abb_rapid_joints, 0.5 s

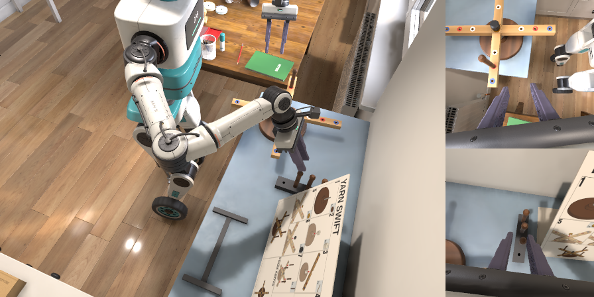R joints 80 59 -76 105 -116 80 55, 568 -318 985, 46 -7 -89, -16 -99 0, 31. L joints 68 56 -53 117 -84 92 -25, 410 174 1014, 5 -36 -93, -99 -12 -1, 48. Torso joints 384. Base. Camera 437 -902 1810, -12 57 -81, 98 22 1
T_ROB_R: MoveAbsJ [80.0,58.8,-76.1,104.8,-116.0,80.2,54.9], vmax, fine, tool0;
T_ROB_R: g_MoveTo 31.4;
T_ROB_L: MoveAbsJ [67.5,55.9,-53.3,117.1,-84.3,92.1,-24.8], vmax, fine, tool0;
T_ROB_L: g_MoveTo 47.6;
Set_torso [383.6];
Set_base [0.0,0.0,0.0];

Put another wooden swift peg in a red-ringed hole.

T_ROB_R: MoveAbsJ [78.3,60.0,-76.6,104.3,-117.4,78.0,54.9], vmax, fine, tool0;
